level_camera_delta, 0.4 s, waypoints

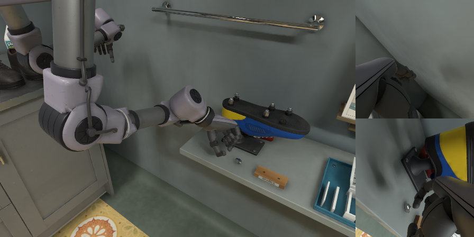R 156 493 555, 35 79 -50, 70 13 70, 15, tips 15 26 108, 23 68 109, 5 43 74, -11 40 66, -27 37 60. L -338 367 1133, 3 99 10, 45 7 -89, 96, tips 15 12 123, 26 -105 124, 5 -106 125, -16 -106 122, -40 -102 103. Base. Camera 1320, 0 54 84, 100 1 0

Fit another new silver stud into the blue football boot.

R530512491510532477499t500500500i500500500m500500500r500500499l500500500 L500500500 B500500500
